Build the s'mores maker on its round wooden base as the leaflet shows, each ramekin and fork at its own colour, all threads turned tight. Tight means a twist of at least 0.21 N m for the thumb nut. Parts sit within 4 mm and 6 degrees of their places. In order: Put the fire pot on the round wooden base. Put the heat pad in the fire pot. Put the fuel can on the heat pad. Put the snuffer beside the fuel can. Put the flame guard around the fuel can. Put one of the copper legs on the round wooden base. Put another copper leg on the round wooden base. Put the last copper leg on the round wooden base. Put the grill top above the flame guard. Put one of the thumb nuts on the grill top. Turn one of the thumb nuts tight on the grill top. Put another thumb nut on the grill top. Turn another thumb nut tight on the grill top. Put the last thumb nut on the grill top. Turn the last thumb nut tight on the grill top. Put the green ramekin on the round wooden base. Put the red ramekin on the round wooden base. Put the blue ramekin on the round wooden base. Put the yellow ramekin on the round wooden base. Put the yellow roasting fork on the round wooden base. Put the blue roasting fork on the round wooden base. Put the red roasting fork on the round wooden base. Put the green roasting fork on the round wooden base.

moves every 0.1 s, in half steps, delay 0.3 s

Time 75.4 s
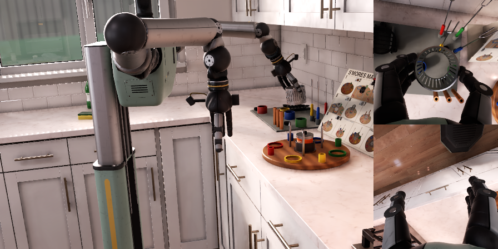C515 R523598562500600500515500599126t500425645i523574647m500574647r477574647e465517518 L622602763550586505515497401086t500555645i523455646m500451646r477455646e521529793

L485480376501528502500t500493501
L489482377501526502500e549470455
L489484375499526502500e554468444
L489486377501528502500t500492500i500503500m500506500r500503500e553472439
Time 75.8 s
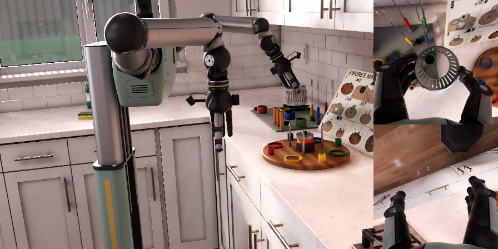C515 R523598562500600500515500599126t500425645i523574647m500574647r477574647e465517518 L618598735549587495493498400086t500555645i523454646m500451646r477454646e527524789

L489486377501528502500e552476437
L489486375501528502500t500491500e554478429
L488490379501526502500t500492500e551480424
L487496377501526502500t500492501e548484419
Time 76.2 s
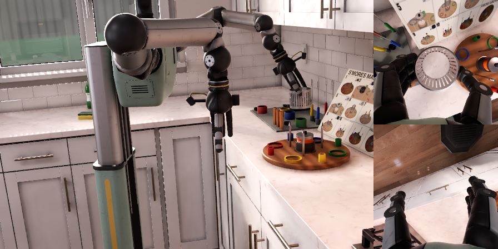C515 R523599562500600500515500599126t500425645i523574647m500574647r477574647e465517518 L616595708545588487473499404086t500555645i523455646m500451646r477454646e538518777

L485500376502526501500e545490415
L480506379502524501500e541494414
L476512386502522501500e537502415
L474520394502520501500e532508417
